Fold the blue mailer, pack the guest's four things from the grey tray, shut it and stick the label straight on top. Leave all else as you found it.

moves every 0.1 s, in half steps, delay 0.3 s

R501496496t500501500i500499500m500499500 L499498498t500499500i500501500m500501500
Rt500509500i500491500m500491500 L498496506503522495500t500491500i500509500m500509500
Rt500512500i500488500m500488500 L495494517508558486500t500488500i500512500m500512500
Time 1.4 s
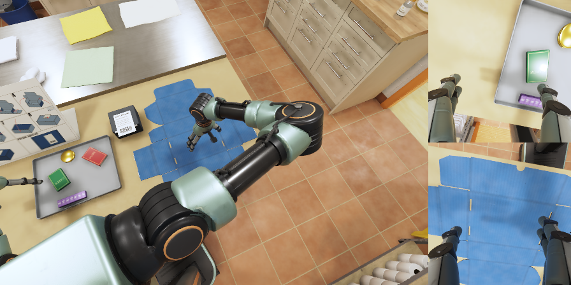C567 R493701339500600500418500443126t500425646i512574647m488574647e548602298 L320701279500600500582500557126t500575645i512426647m488426647e363663216

Rt500511500i500489500m500489500 L491490525514582479500t500489500i500511500m500511500
Rt500508499i500490499m500490499 L489484526518590478500t500491500i500511500m500511500
Rt500507500i500489500m500489500 L491480525524588479500t500493500i500511500m500511500
Rt500506500i500489500m500489500 L492474523528586480500t500494500i500511500m500511500
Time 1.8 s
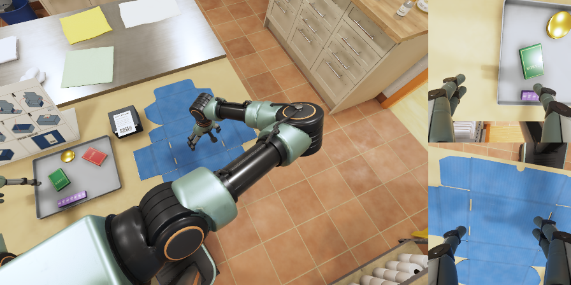C567 R493701339500600500418500443112t500435646i512564647m488564647e548602298 L319701282507600502594493533113t500566646i512436647m488436647e361661217

Rt500506500i500488500m500488500 L491470520532584481500t500494500i500511500m500511500
Rt500507500i500489500m500489500 L489464520538584483500t500494500i500511500m500511500
Rt500508500i500490500m500490500 L489460520543582485500t500493500i500510500m500510500
Rt500508500i500495500m500495500 L487456519547580486500t500492500i500505500m500505500
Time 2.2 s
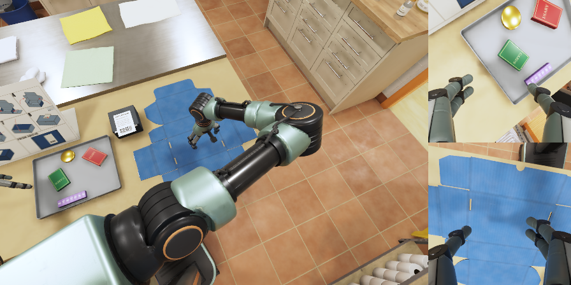C567 R493701339500600500418500443091t500443646i512552647m488552647e548602298 L318696288526596509592478469092t500557646i512448647m488448647e352655220

Rt500508500i500496500m500496500 L485452517553576489500t500491500i500504500m500504500
Rt500508500i500498500m500498500 L484446514556574490500t500491500
Rt500503500i500494499m500494499 L487458509543552493500t500500499i500504500m500504500
Ri500499500m500499500 L495476503521524497500t500492499i500511499m500511499
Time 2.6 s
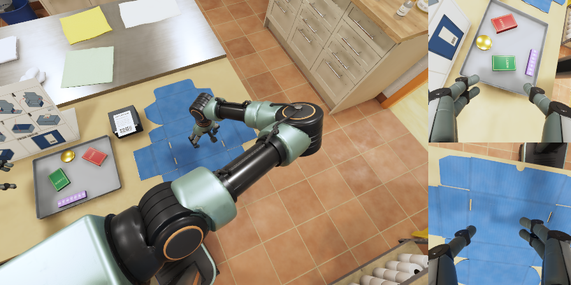C567 R493701339500600500418500443073t500452646i512542647m488542647e548602298 L316688293544588517555488417074t500549646i512458647m488458647e343647222

Rt500504500i500497500m500497500 L501496498506506500500t500498500i500501500m500501500
Rt500503499i500502500m500502500 Lt500490499i500505499m500505499
Rt500502500 Lt500501500i500495500m500495500
Lt500501500
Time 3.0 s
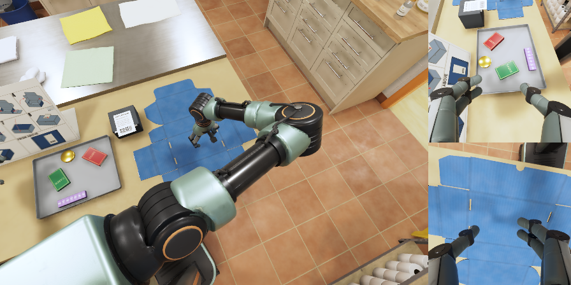C567 R493701339500600500418500443065t500456646i512538646m488538646e548602298 L314681295554581523528509404061t500542645i512464647m488464647e337641223

hold
L501498496
L502496494
hold
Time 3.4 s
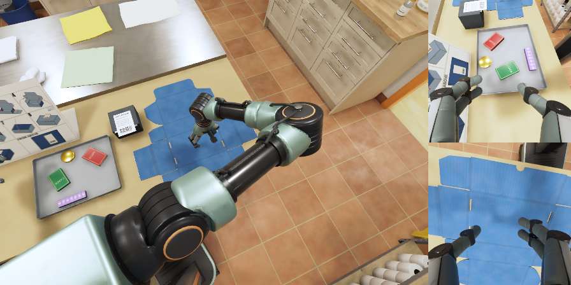C567 R493701339500600500418500443064t500459646i512540646m488540646e548602298 L314681295554581524527510404061t500540645i512462646m488462646e337641223

hold
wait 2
B499496501
B496490502
B493482503
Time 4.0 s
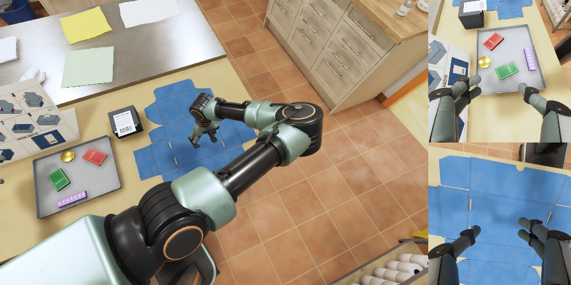C567 R493701339500600500418500443064t500459646i512540646m488540646e548602298 L314681295554581524528510404063t500541645i512461646m488461646e337641223

B491475504
B489468505
B487462506
B485456507
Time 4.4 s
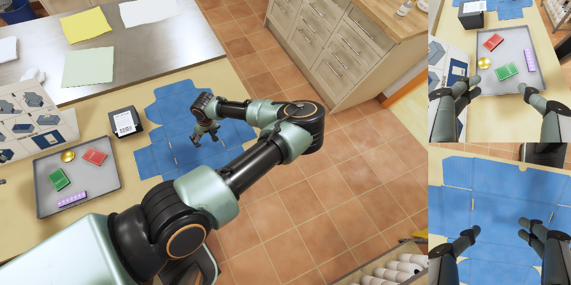C567 R495701340500600500418500442064t500459646i512540646m488540646e552602300 L316681295554581524528510404063t500541645i512461646m488461646e341641223

B483451509
B481446509
B480442510
B479438510
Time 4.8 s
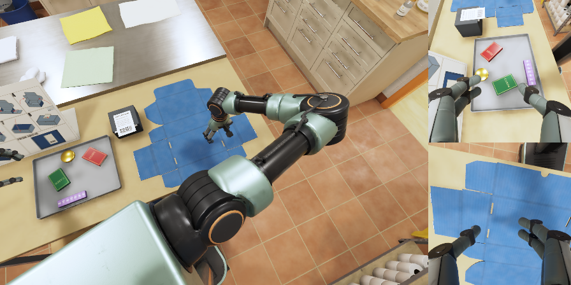C567 R509701345500600500419500441064t500459646i512540646m488540646e566602306 L331681297554581525530510405063t500541645i512461646m488461646e356641226

B477435511
B476432511
B476431512
B476430512
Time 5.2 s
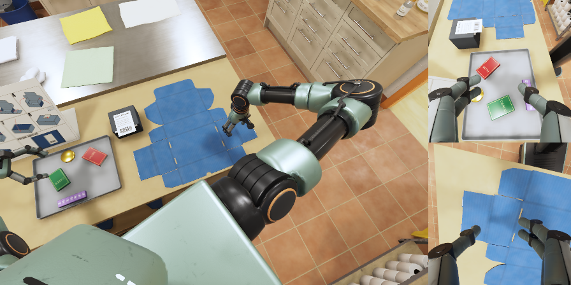C567 R530701354500600500421500439064t500459646i512540646m488540646e587602317 L353681301553581526532510406063t500541645i512461646m488461646e380641231

B476429512
B476429512
B477433511
B476433511
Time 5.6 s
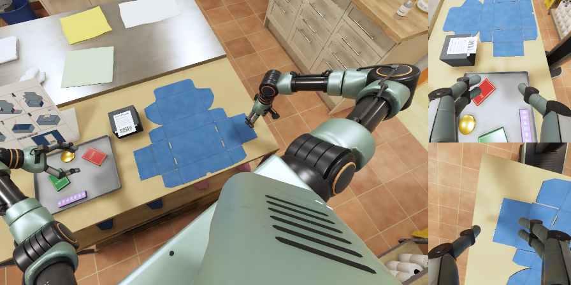C567 R554701365500600500423500436064t500459646i512540646m488540646e613602330 L380681306552581528536510407063t500541645i512461646m488461646e408641237

B478437511
B479439511
B480443510
B482448508
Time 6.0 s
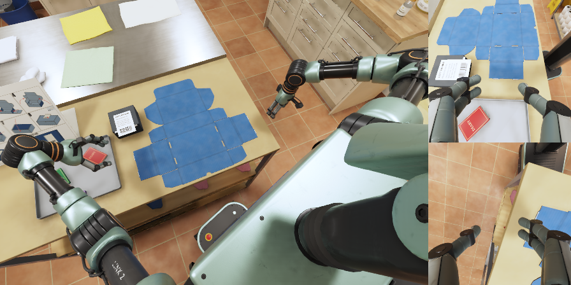C567 R578701378500600500425500434064t500459646i512540646m488540646e638602344 L406681313551581530539509408063t500541645i512461646m488461646e437641244

B484454507
B486460507
B488467506
B491473505
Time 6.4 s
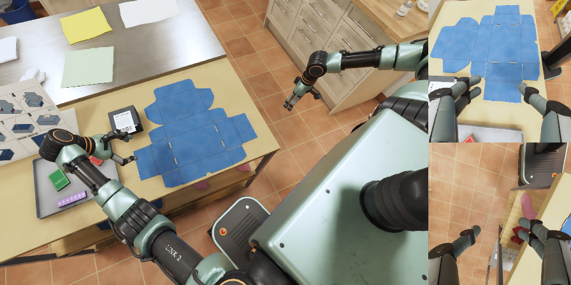C567 R598701388500600500427500431064t500459646i512540646m488540646e658602356 L427681319550581531541509409063t500541645i512461646m488461646e460641251

B493480503
B495487502
hold
hold
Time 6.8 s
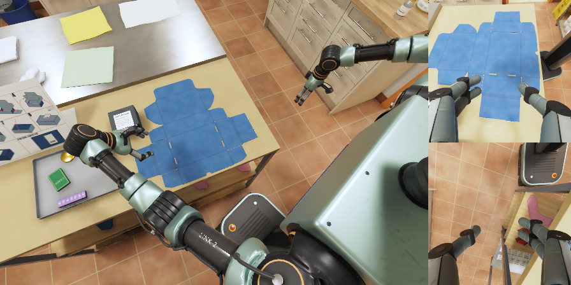C567 R609701395500600500428500430064t500459646i512540646m488540646e671602364 L440681323549581532543510410063t500541645i512461646m488461646e474641255

hold
hold
hold
hold
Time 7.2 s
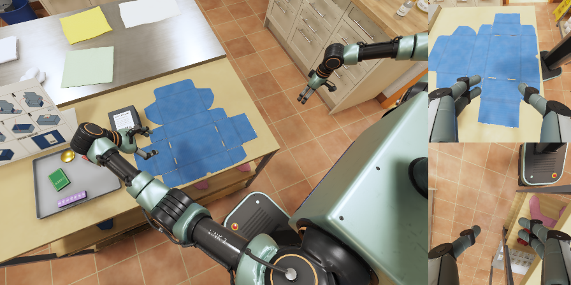C567 R612701397500600500429500430064t500459646i512540646m488540646e673602366 L443681324549581532543510410063t500541645i512461646m488461646e477641256

hold
hold
hold
hold
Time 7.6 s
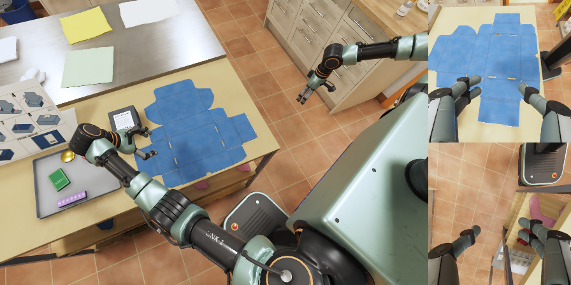C567 R612701397500600500429500430064t500459646i512540646m488540646e673602366 L443681323549581532543510410063t500541645i512461646m488461646e477641256

hold
R503498497e500504500 L501500496
R503508497e500514500 L503510497e499510502
R503524497e500530500 L501526496e499524502
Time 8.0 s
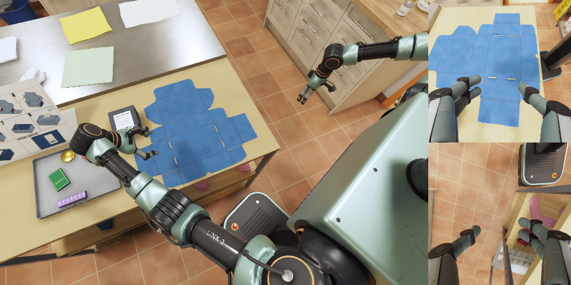C567 R612701397500600500429500430064t500459646i512540646m488540646e673602366 L443681323549581532543509410063t500541645i512461646m488461646e478641256

R503540497e507568487 L501542498e499536504
R501550496e516608471 L501552498e499540504
R501548496e511598474 L501548498e499540502
R503542497e503564490 L501542496e499540502
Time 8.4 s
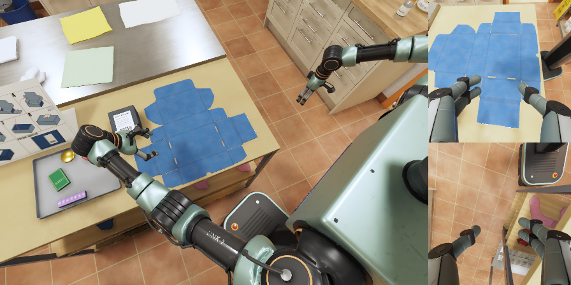C567 R612704396500600500429500430064t500459646i512540646m488540646e673605366 L443684323549581532543510410063t500541645i512461646m488461646e478644256

R503538497e501548498 L501540496e499540502
R501536496e500540500 L501538496e499538502
R501538496e500544500 L501540496e499540502
R502536499e500542500 L501538498e499538504
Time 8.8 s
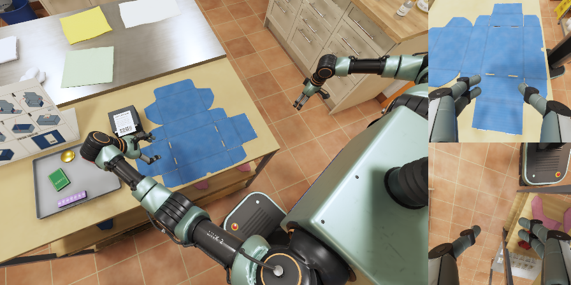C567 R612715397500600500429500430064t500459646i512540646m488540646e675623362 L443694323549581532543510410063t500541645i512461646m488461646e478653256

R502532499e498526508 L501534498e497538503
R501520496e484474531 L501520498e497532503
R501506496
hold
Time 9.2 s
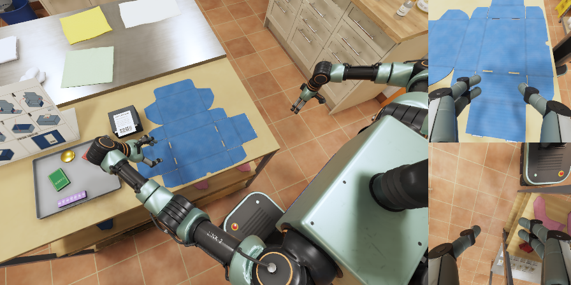C567 R612723396500600500429500430064t500459646i512540646m488540646e675631362 L443703323549581532543509410063t500541645i512461646m488461646e478662256

L501498496
hold
hold
R494484492495512497500
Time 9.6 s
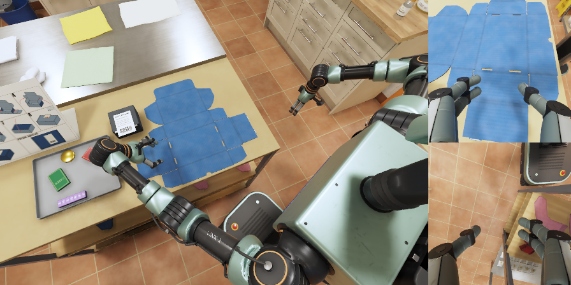C567 R611726397500600500429500430064t500459646i512540646m488540646e673628366 L443706324549581532543509410063t500541645i512461646m488461646e477666256

R483470487489524493500
R475464483487528493500
R477464484487528493500
R468456479487536495500
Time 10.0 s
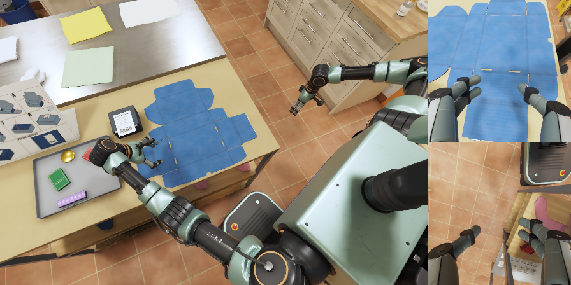C567 R611725396501600498427500432064t500459646i512540646m488540646e674632364 L443706323549581532543510410063t500541645i512461646m488461646e478666256

R450436470489554501500
R428424460494570509500
R412440456497576518500
R403468454498574524500
